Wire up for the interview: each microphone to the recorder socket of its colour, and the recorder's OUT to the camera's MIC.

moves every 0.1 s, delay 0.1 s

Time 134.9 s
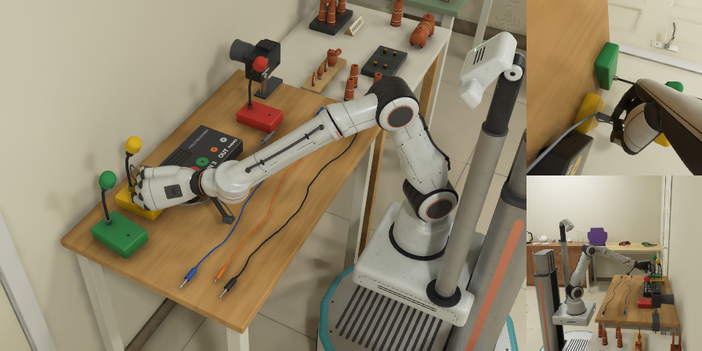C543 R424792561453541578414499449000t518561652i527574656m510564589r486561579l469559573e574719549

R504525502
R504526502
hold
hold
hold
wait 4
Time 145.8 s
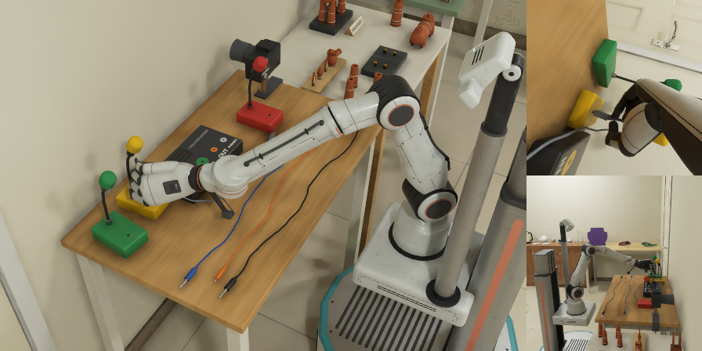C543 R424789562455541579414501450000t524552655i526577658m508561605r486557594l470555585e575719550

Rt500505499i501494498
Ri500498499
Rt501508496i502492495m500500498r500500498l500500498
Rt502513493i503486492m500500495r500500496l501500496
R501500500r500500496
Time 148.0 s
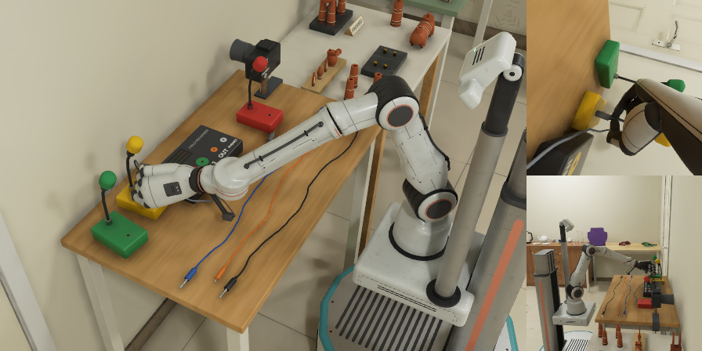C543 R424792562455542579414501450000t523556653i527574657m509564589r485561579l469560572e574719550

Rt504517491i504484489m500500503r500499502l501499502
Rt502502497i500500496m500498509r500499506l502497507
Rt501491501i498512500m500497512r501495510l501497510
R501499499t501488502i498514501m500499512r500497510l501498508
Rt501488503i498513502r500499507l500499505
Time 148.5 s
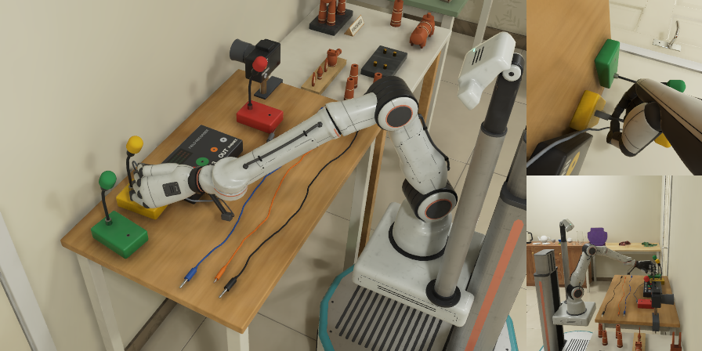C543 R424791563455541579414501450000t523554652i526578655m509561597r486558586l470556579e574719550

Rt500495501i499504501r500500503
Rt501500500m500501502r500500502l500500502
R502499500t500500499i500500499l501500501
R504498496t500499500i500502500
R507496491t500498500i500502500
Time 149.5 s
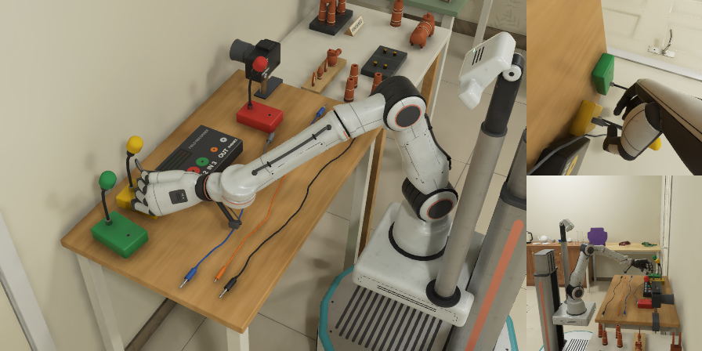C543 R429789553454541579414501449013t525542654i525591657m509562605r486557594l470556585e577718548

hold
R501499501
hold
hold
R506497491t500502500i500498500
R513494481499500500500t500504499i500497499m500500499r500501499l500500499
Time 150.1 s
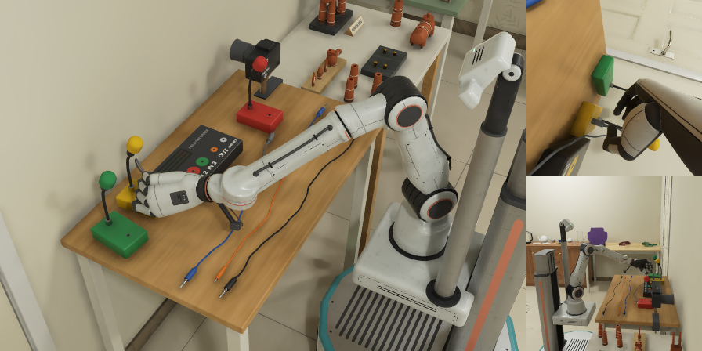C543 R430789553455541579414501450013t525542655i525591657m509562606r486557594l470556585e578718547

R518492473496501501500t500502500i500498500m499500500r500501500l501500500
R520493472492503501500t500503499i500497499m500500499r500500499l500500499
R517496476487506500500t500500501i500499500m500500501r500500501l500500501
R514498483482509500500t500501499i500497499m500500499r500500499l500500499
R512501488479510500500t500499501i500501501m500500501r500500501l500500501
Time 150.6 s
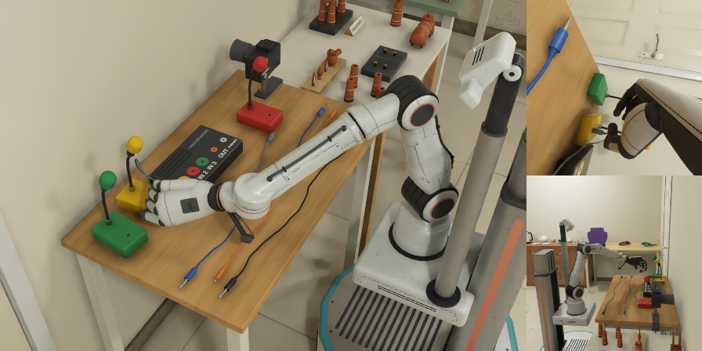C543 R439787539459553574411493456008t525546654i525588656m509562605r486557593l470556584e583716546

R512503489479509500500
R512503489479509500500
R512504490479509500500
R512505490479509499500
R512505490479510499500
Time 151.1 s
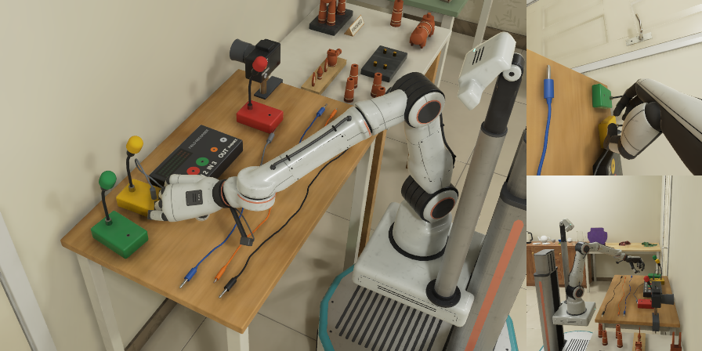C543 R445791531470579554405478478009t525545655i525589657m509562605r486557594l469556585e587715547

R512504490480510500500
R512505490480509499500
R511505490479509499500
R511505490479510499500
R512506490480510499500
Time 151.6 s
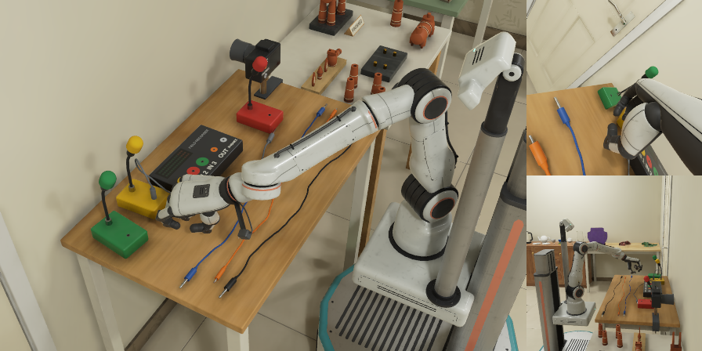C543 R452795523477594524403475506009t525545655i525589657m509562605r486557594l469556585e591714549

R512505490480510499500
R511505489479509499500
R510506489479509498500
R510507490480510498500
R510508491480510499500
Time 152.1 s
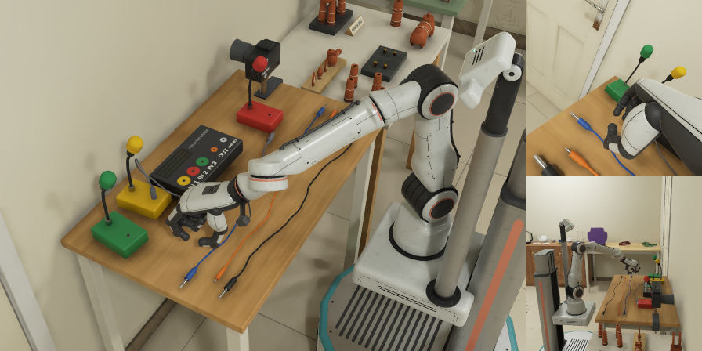C543 R457799515480597489406484532009t525545655i525589657m509562605r486557594l469556585e595713551

R508508491481509499500
R506508492483508499500
R505506495487506499500
R503504497491504499500
R502501499496502499500
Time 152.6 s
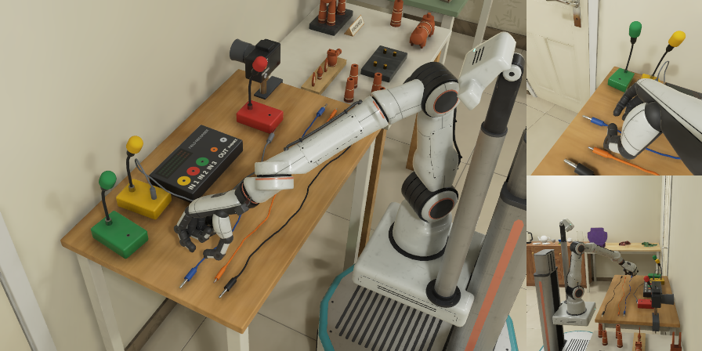C543 R461803509478590463412498548009t525545655i525589657m509562605r486557594l469556585e598712553

hold
R501499500500500500500
hold
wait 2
R496502494
R491506487
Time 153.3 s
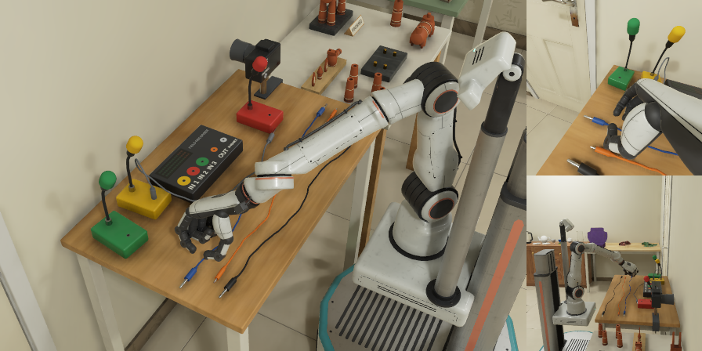C543 R461803508478590462413500549009t525545655i525589657m509562605r486557594l469556585e598712553

R489512484
R490516486
R494516490
R497515495
R499512499
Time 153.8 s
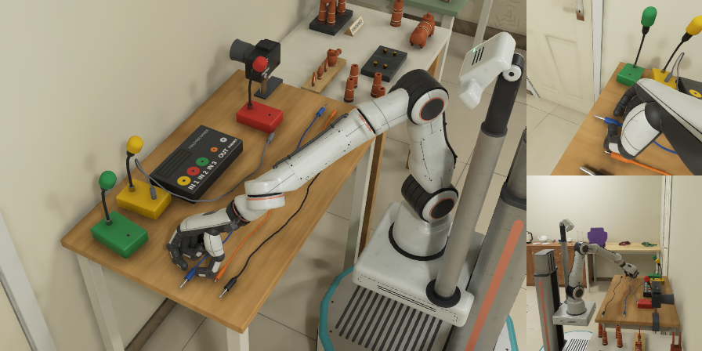C543 R455811501478590462413500549009t525545655i525589657m509562605r486557594l469556585e589714548

R500509500500500500500
R501505501
hold
Rt499499500
Ri499500500
Rt499502500i500498500
Rt499504501i500496501
hold
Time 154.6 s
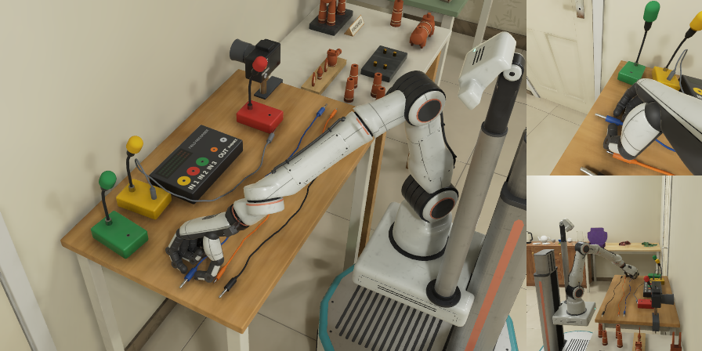C543 R455813501478590462413500549008t525545654i525588656m509562605r486557594l469556585e587715548

Rt499503501i500496501
Rt499503500i500495500
hold
Rt499503500i501495500
Rt499501499i500498499m500500499r500500499l501500499
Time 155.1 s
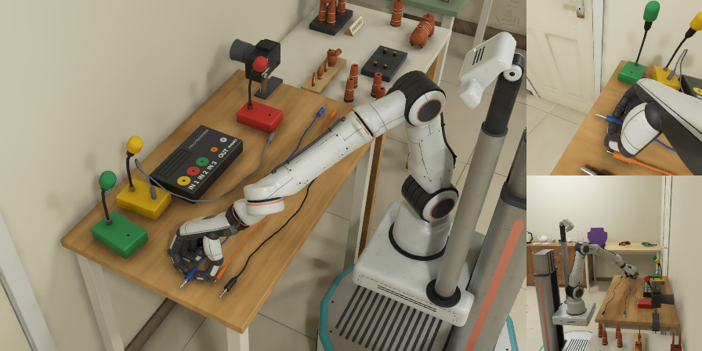C543 R455813501478590462413500549002t525549654i526582656m509562605r486557594l469556585e587715548

Rt500506497i501494497m500500496r500500496l501500496
Rt500510496i501491495m500499495
Rt500511496i502490495m500500495r500500496l501501496
R502499501t500511496i502490495m500500495r500500496l501501496
R502495501t500511496m500500496r500500496
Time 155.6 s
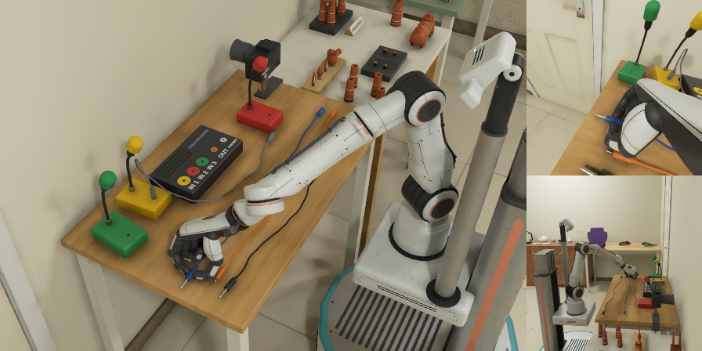C543 R455814501478590462413500549000t526550653i526580655m509562599r486557589l470556580e587715548

R501490501i502489495m500500496r500501496l500501497
R500486501t501507497i501493497m500500496r500501496l500501497
R500485501t501504499i501496499m500500496r500501496l500501497
R501485500m500500496r499501496l500501497
R501486501i501495498m500501497l500501497
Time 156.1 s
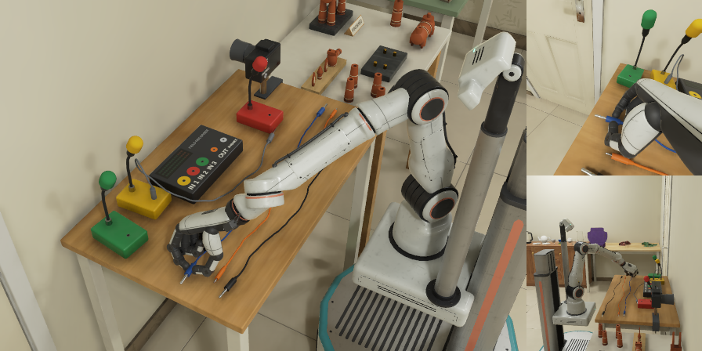C543 R455808501478590462413500549000t525550654i526580657m509562593r486558583l470558575e589714548

R501490501m500501497r499502498l500501498
R501495500
Rm500501499r500502499
hold
R500499501
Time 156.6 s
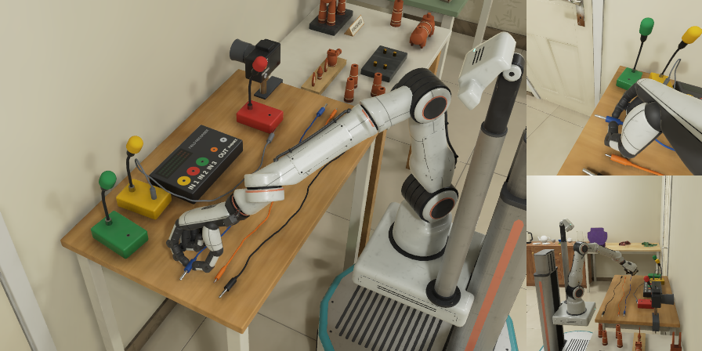C543 R455805501478590462413500549000t525550654i526580657m509563589r486560580l469559572e591714549

hold
hold
R500494498503498500500
R499488495506495501500
R496481488511492502500t501505498i501494497r499501499
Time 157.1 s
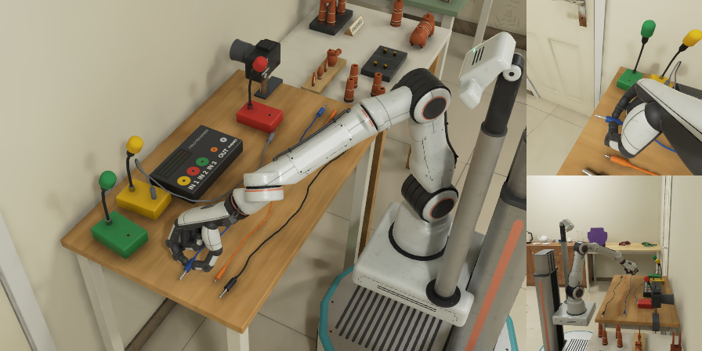C543 R455803500479591464412498547001t525550654i526580657m509564589r486560580l469559572e590714549

R493478481515490503500i501495497
R489475473517489504500t501506498i501494497
R487474468518488504500t501505498
R487475466518487504500i500495497
R486477467518487505500
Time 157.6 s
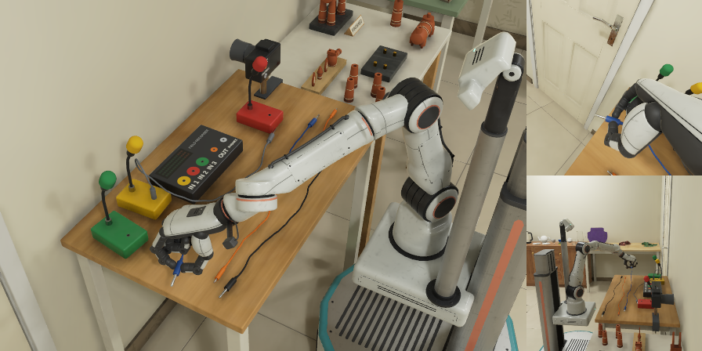C543 R449791488479597489405482525000t525550654i526580656m509564589r485561579l469559572e585716543

R485479471518488505500i501495497
R484480477518488505500t500507498i501493497
R483483488518488505500t500508497i501492496
R482486500518489504500t501509496i502491495
R480489514519490504500t501510495i502490494
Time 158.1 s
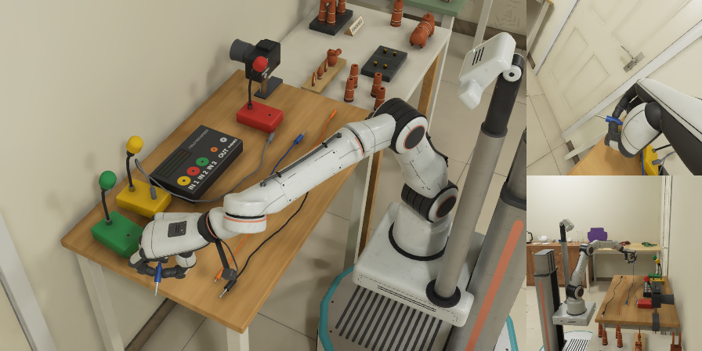C543 R439781478471594518404472494000t525551654i526580656m509564589r485561579l469559572e576722533

R479492526519490503500t501511495i502489494
R479495537519490503500
R479496543519491503500t501512495i502488494
R480497546520491502500
R479498547520491502500
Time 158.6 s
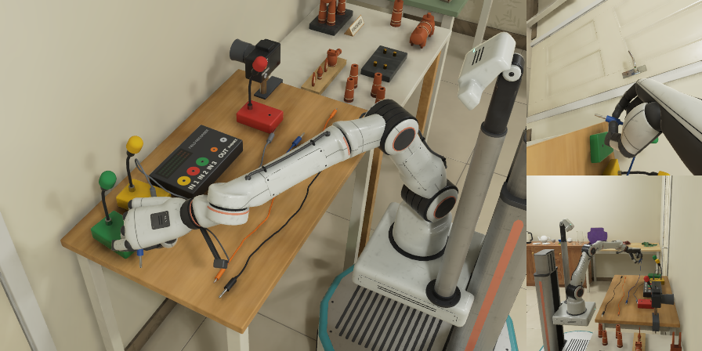C543 R427777497462580546409476467000t525551654i526580656m509564589r485561579l469559572e571724534

R480499546520491502500
R481499543520491502500
R484500538521491501500
R487502532520491501500
R493512521515493501500
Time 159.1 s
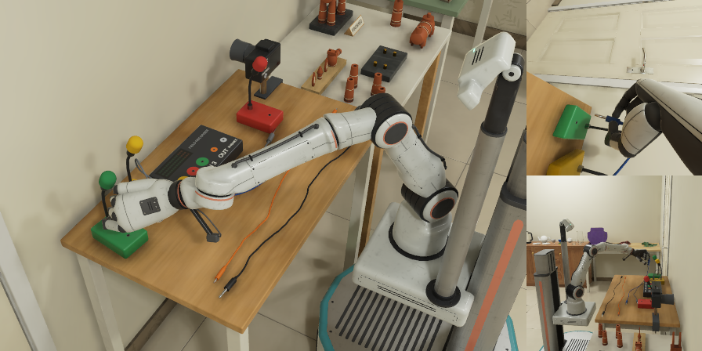C543 R416776522451558566417493445000t525551654i526580656m509564589r485561579l469559572e569724539

R497521511510495500500
R500524505505498500500
R501520502t502508497i502492496
R501511500t501504499i501495498m500501499
hold
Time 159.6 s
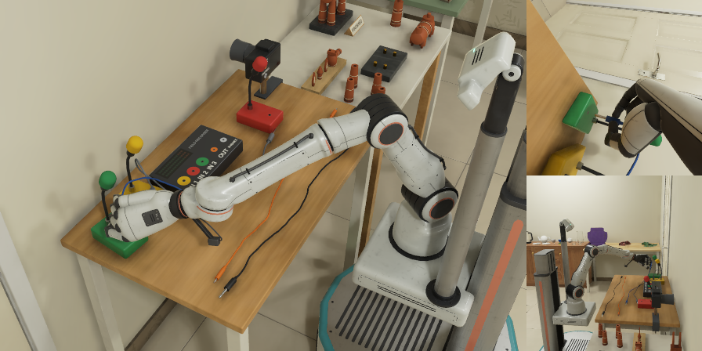C543 R414786527447549569420500439000t526551654i526580656m509564589r485561579l469559572e567725540

hold
hold
Rm500500501
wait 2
R503504500502500502500
R504509500504500503500
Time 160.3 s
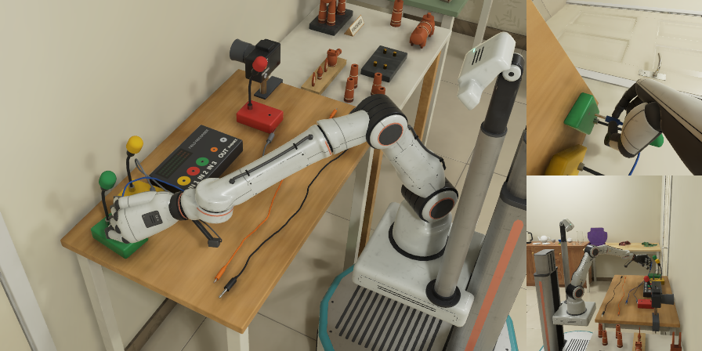C543 R414787527447548570420500439001t526550655i526580657m509565589r485561579l469559572e567725540

R502508500504500503500t501506498i501494497
R500504501t501507497i501493496
R499502502501500501500t501506497
R498502502t501505498i501494497
R497501502
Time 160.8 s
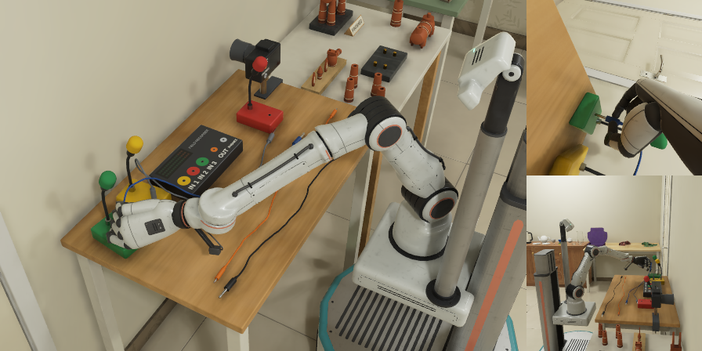C543 R414790527445543572420500439001t526550654i526580657m509565589r485561579l469559572e566725539

R498501502
R499501502
R500502501
R501502500
R502502500
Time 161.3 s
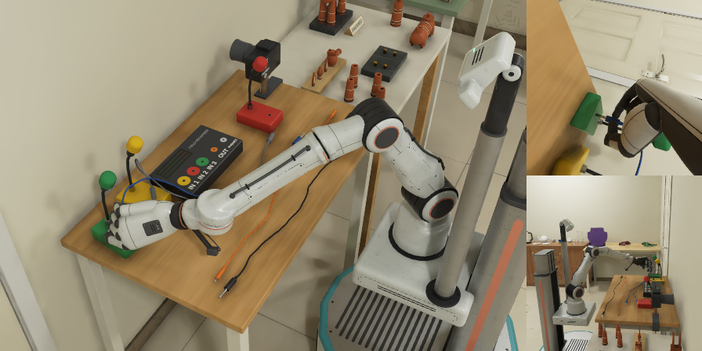C543 R413792527445543572420500440001t526550655i526580657m509565589r485561579l469559572e564726539

R502501500
hold
hold
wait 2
R501501500t501509496i502492495m500499501r500500501
R501504500t501511495i502489494
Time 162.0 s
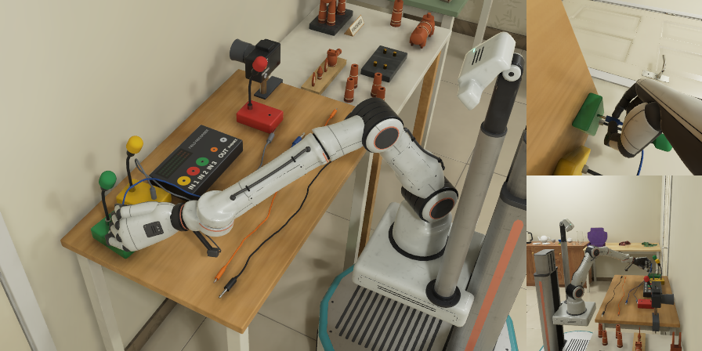C543 R413793527445543572420500439001t526550655i526580657m509564589r485561579l469559572e564726539

R501507501t501512495r500501500
R502509501i502488494m500500499
R502513501499500501500t502514494i503486493
R502514501498500503500t502516492i503483491
R502516502498500503500t504519491i504481489
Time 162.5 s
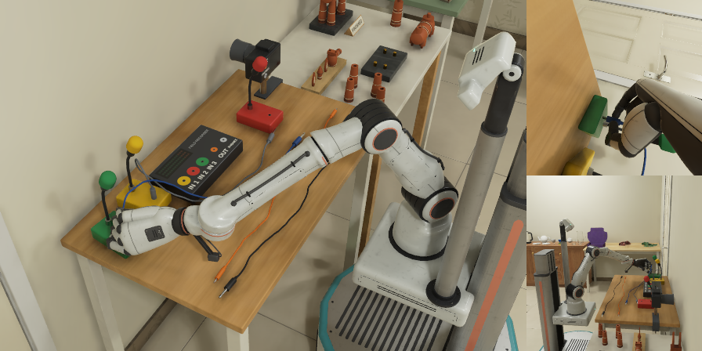C543 R413796527444543571420498439000t524551654i526580656m509564589r486561580l469559572e563727538

R502518502t506521489i505479488
R501512501499500501500t506524488i505477486r500500499
Rt506525487i505476485
R501509501t505525487
R501509501501500499500
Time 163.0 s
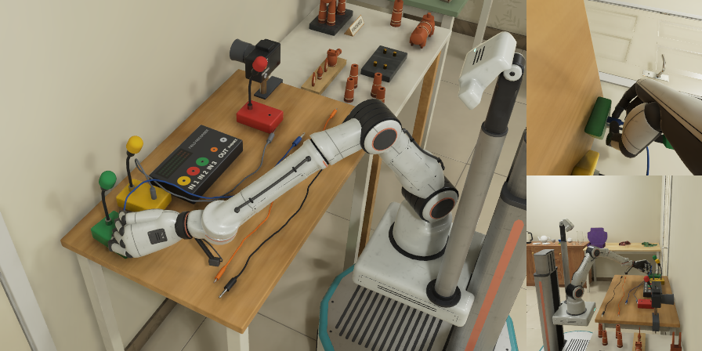C543 R413799527443543570421493439000t523552654i526579656m509564589r486561579l469559572e563727538

hold
hold
R500503501502500497500
R500499501504500495500
R500497501
R500496501t504519490i504481489
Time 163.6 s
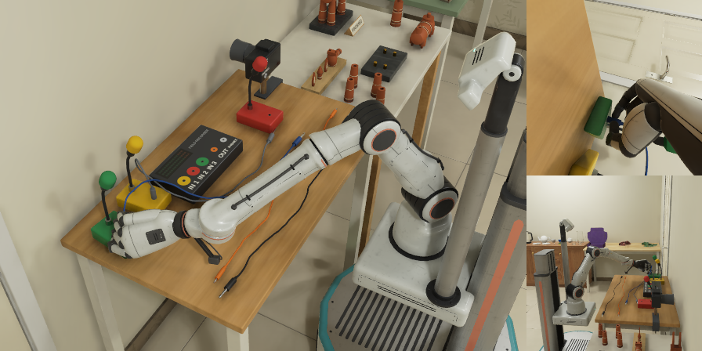C543 R413799527445543571421499439000t523552654i526579656m509564589r486561579l469559572e563728538

Rt501507497i501493497
Rt499500500i500501500
Rt499499500
Rt499498500i500502500
Rt499498500i500502500
Rt500495500i500507500m500499503r500499502l500499502
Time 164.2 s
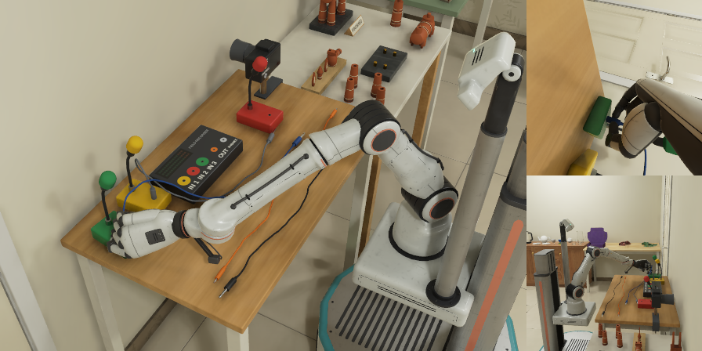C543 R413799527445543572421499439002t523549655i526581657m509564589r486561579l469559572e563728538

Rt501494500i499508500m500499508
Rt501496500i499505500m500497510r500497508l501497507
Rt501500500i499501500m499499510r500498505l501499505
R502499499t501500500i500501500m499500508l502497505
R505498495t501499500i500502500m500500503r500498505l501498504
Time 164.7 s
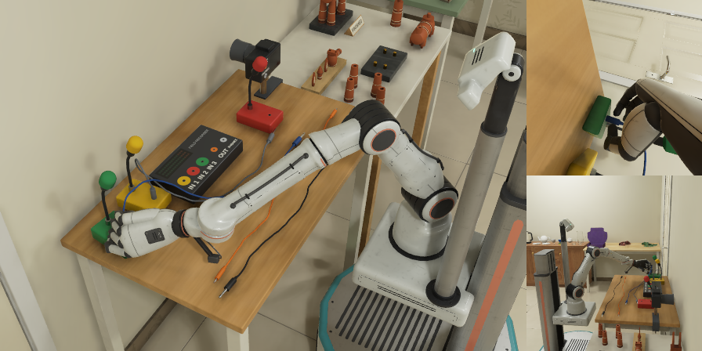C543 R413798527445543572421499439010t524544655i525589657m509561600r486558586l469556578e563728538

R509496491t500498500m500501503
R512495486r500499504l501500503
R514494483r500500503l501501502
R513495485r500501502l500501502
R510496491r500501502
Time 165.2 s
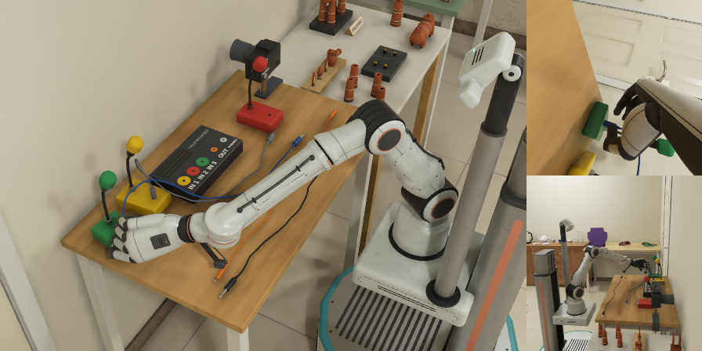C543 R417797521445543571421499439013t524542655i525591657m509562605r486556592l470555583e566726537

R505498496
R502498499
hold
hold
hold
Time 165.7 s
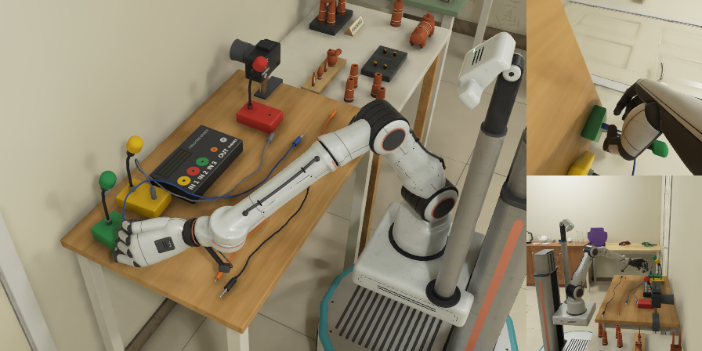C543 R420796519445543572421499439014t524542655i525591657m509562605r486557594l470555585e567726536

R507497493t500501500i500499500
R514494484
R521490476499503503500
R524488476497507506500
R522487484494512510500
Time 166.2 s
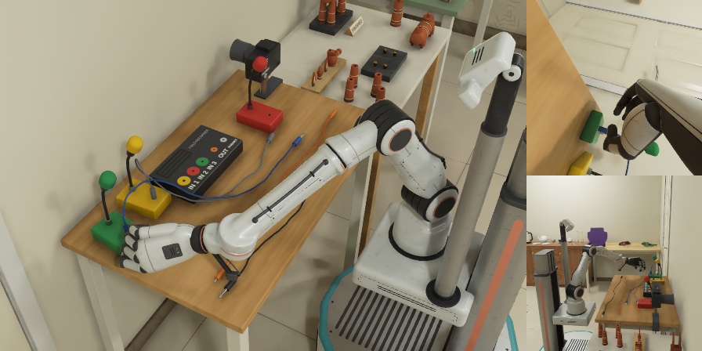C543 R426793511446543572419496442012t524543655i525591657m509562605r486557594l470555585e570725534

R520486496492516515500
R520486506492517517500
R521487511493517517500
R522488517492518518500
R523490522492519518500
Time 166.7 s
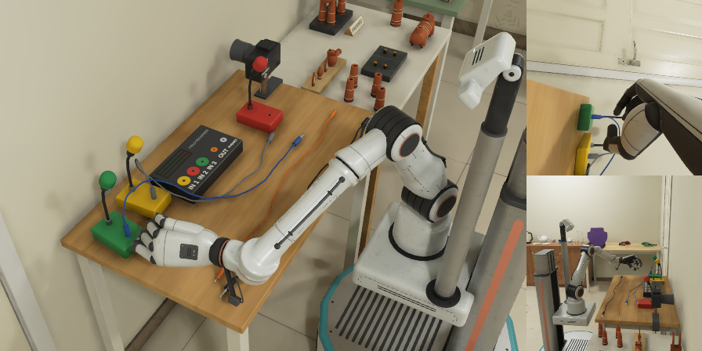C543 R438786512456540580412464469012t524543655i525591657m509562605r486557594l470555585e573725529

R523492527493519517500
R523494530493518517500
R523497533493518517500
R523498536493519517500
R523499539493519517500
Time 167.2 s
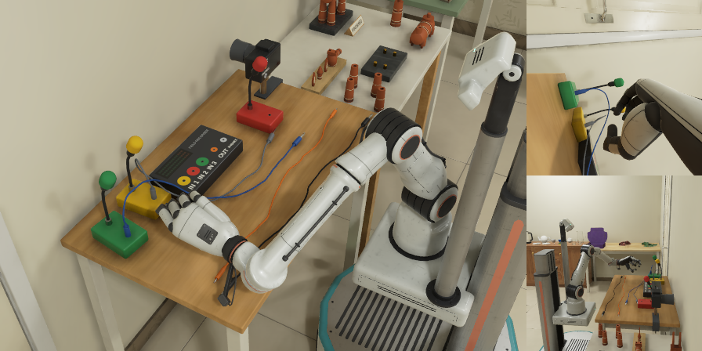C543 R451783527469541586425434504012t524543655i525591657m509562605r486557594l470555585e572725528

R523500540493519517500
R524501541494519517500
R524501542494519517500
R524501542493519517500
R524502543493520517500
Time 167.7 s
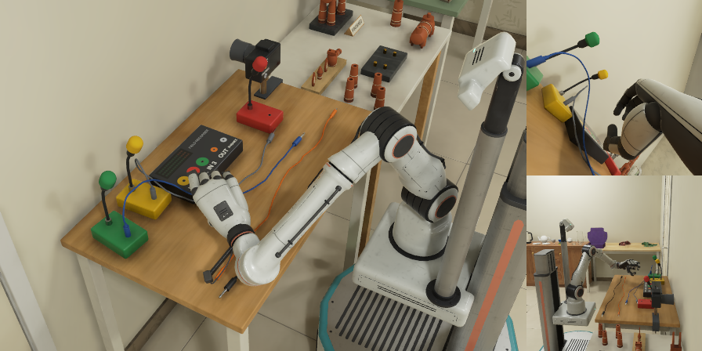C543 R465784549483546587456417535012t524543655i525591657m509562605r486557594l470555585e570726530

R524502542494519517500
R524502542494519517500
R523502541494519517500
R523502541494520517500
R523502540494520517500
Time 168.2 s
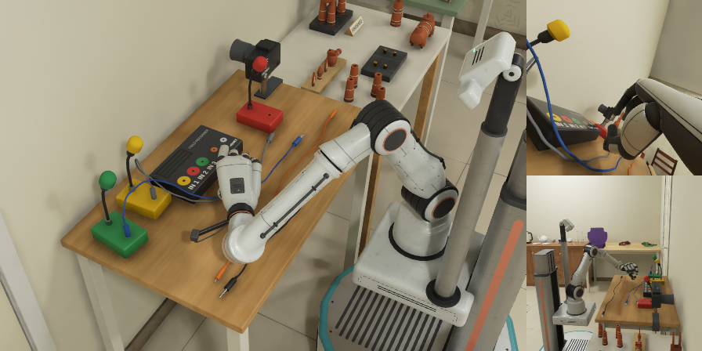C543 R479785570495554584500416554012t524543655i525591657m509562605r486557594l470555585e567725536

R523501540494520517500
R524501539495520517500
R523501537495520516500
R522501537495520516500
R521501536496520516500
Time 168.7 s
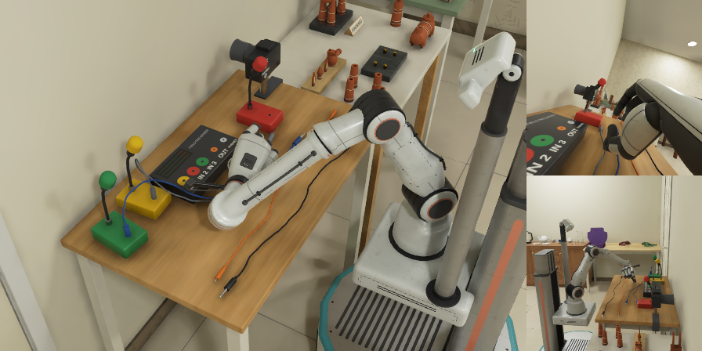C543 R491787590505563578545429554012t524543655i525591657m509562605r486557594l470555585e566724544

R520501534496520516500
R519500533496521516500
R518501532496521515500
R517503529496520515500
R515504527496520515500
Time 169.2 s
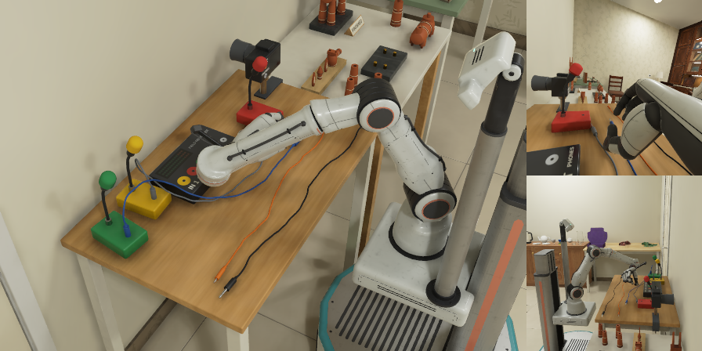C543 R502789607513571569581452534012t524543655i525591657m509562605r486557594l470555585e566723553

R513505524496521515500
R509508521496520514500
R506511519496520514500
R502513515496520514500
R499515512496521514500
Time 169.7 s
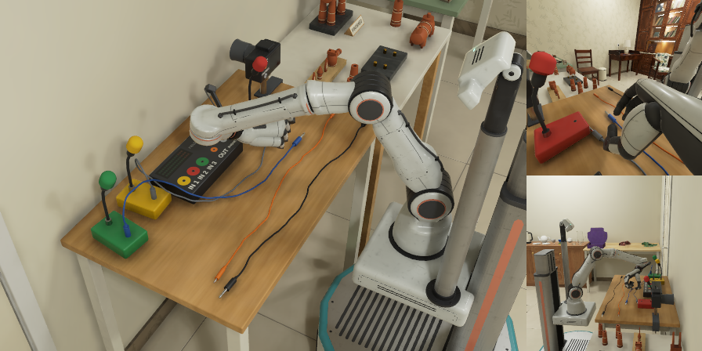C543 R507794618517580558598480500012t524543655i525591657m509562605r486557594l470555585e564725562

R496516508496520513500
R494516506497517511500
R494513503497513509500
R495509501498508506500
R498503500499503503500
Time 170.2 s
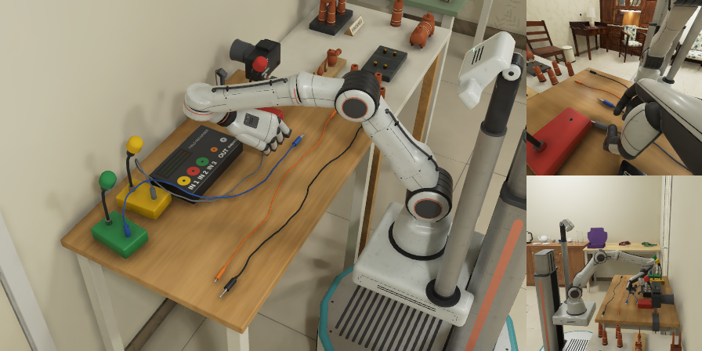C543 R504803621518586548595498468012t524543655i525591657m509562605r486557594l470555585e558730570

R500500500
hold
R501499500
hold
hold
R504501507
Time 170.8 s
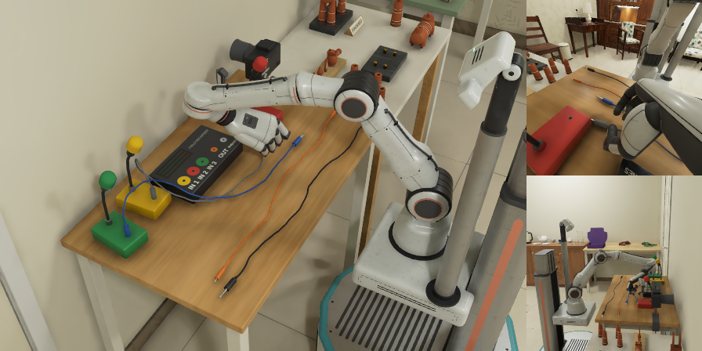C543 R504804621517586548595500467012t524543655i525591657m509562605r486557594l470555585e558730571

R506505514500501501500
R507511516
R506516514499501500500
R504516510
R502514504500500501500
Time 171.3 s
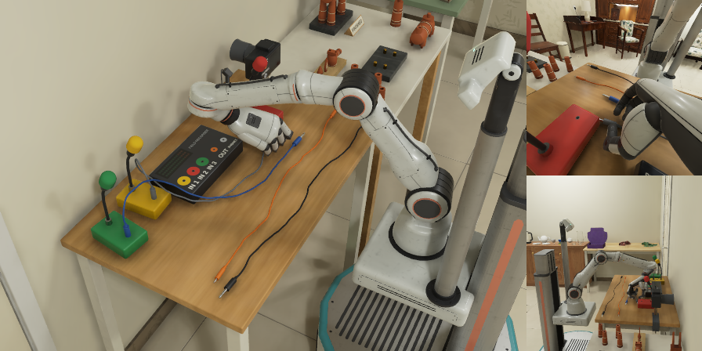C543 R506810628517587547594500466012t524543655i525591657m509562605r486557594l470555585e558731574

R502510501
R502507501
R501504501
hold
Rt500501500i500498500r500500499
Rt500503499i500496499m500500497r500500497l501501497
